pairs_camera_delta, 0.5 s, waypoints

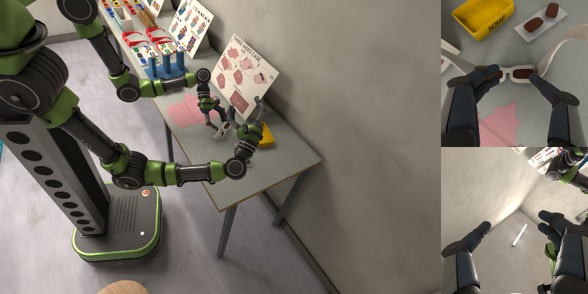R 85 -148 910, -12 -88 46, -86 32 39, 79, tips 0 -49 145, 12 47 146, -12 47 146. L -4 -117 1270, 52 74 41, -55 67 -51, 50, tips 0 34 145, 12 -33 146, -12 -33 147. Base. Camera 949, 8 -64 -76

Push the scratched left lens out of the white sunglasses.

R: position x=+0 y=+0 z=+0 grip=+1 thumb thumb_x=+0 thumb_y=+0 thumb_z=+0 index index_x=+0 index_y=+1 index_z=+0 middle middle_x=+0 middle_y=+0 middle_z=+0 | L: position x=+24 y=+5 z=+13 rotation rx=+2.1 ry=+1.3 rz=+1.7 grip=+1 thumb thumb_x=+0 thumb_y=+0 thumb_z=+0 index index_x=+0 index_y=+0 index_z=+0 middle middle_x=+0 middle_y=+0 middle_z=+0
